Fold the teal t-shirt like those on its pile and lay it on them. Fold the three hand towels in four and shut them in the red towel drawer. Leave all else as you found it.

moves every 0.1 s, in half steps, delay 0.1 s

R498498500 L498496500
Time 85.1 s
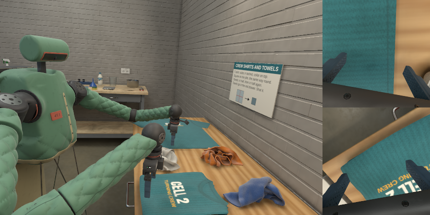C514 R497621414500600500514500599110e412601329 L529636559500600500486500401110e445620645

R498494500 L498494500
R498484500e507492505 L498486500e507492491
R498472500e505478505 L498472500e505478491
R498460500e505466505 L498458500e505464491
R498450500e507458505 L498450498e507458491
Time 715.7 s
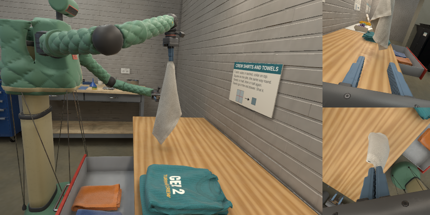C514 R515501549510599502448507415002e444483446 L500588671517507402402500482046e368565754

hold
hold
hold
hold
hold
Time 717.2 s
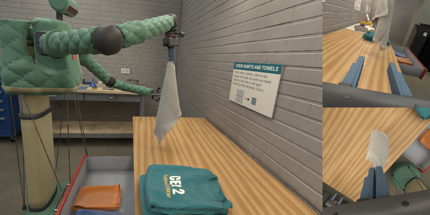C514 R515501549510599502448507415002e444483446 L500588671517507402402500482046e368565754

hold
hold
hold
hold
hold
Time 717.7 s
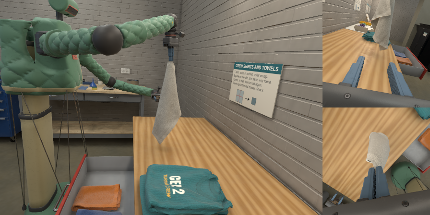C514 R515501549510599502448507415002e444483446 L500588671517507402402500482046e368565754

hold
hold
hold
hold
hold
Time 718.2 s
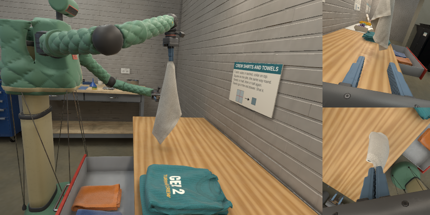C514 R515501549510599502448507415002e444483446 L500588671517507402402500482046e368565754

hold
hold
hold
hold
hold
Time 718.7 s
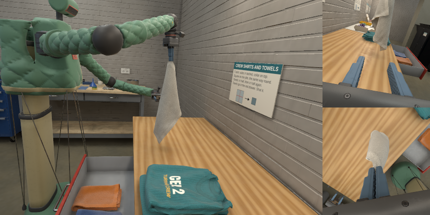C514 R515501549510599502448507415002e444483446 L500588671517507402402500482046e368565754

R498494502502506500500
R499492506502510500500
R500492510502514498500
R500492510502516498500
R500490512502518500500
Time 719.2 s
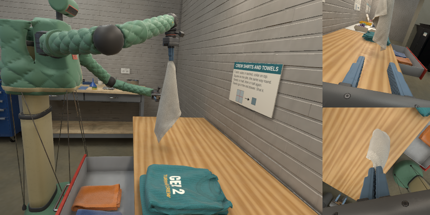C514 R515500551510599502443507418002e444483447 L500588671517507402402500482046e368565754

R500488514502518500500
R501488516502520500500
R501488516502524500500
R503488516504526499500
R503486518504526499500
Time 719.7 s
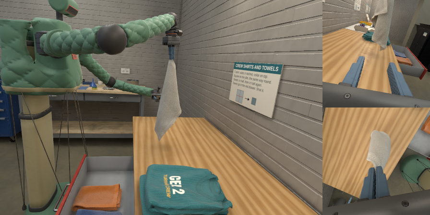C514 R516498555511599501430509429002e447482451 L500588671517507402402500482046e368565754

R503486520504528499500e519490527
R502486522504530499500e519492527
R502484522504530497500
R502484524504530499500
R504484524504532499500
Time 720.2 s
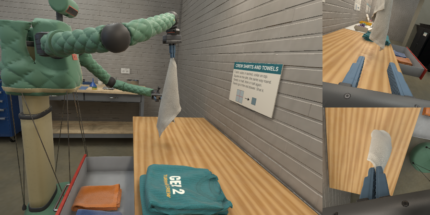C514 R517496560512599502414511450002e450480455 L500588671518507402402500482046e368566754

R504484524504534499500e517480528
R504482524506534499500e512464524
R504480524506536499500e515466530
R502482524506536499500
R504484526506536499500
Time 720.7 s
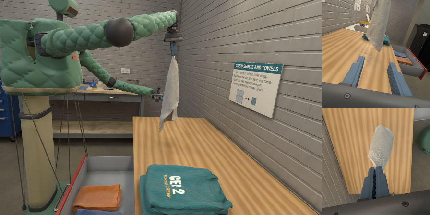C514 R519492567513599502403513478002e452473460 L500588671517507402402500482046e368566754

R506484525506536499500
R504484526504536499500
R504482524504536499500
R504482524506536499500
R502482524506534499500
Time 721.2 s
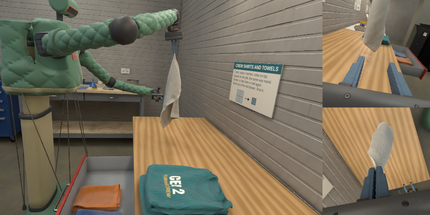C514 R521489574514599502402514511002e456471466 L500588671517507402402500482046e368566754

R502484524506534499500e515490532
R503484522506534499500
R503484522506532499500
R503486522506532499500
R503486520506530499500
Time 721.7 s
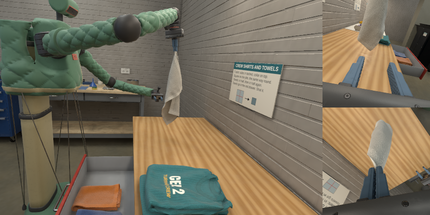C514 R522485581515599502409513540002e458468472 L500588671517507402402500482046e368566754

R503486518504528499500
R503486518504526499500
R503488516504524499500
R500488514504524499500
R500488512504522499500
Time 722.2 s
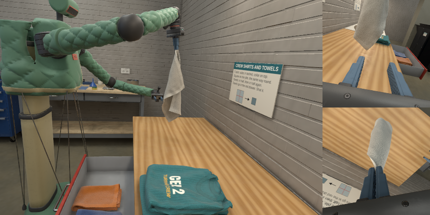C514 R524482587516599502422511562002e460466477 L500588671517507402402500482046e368566754

R500488512504520499500
R502490510504518499500
R501490508504516499500
R499492506504514499500e507496519
R499492506502512500500
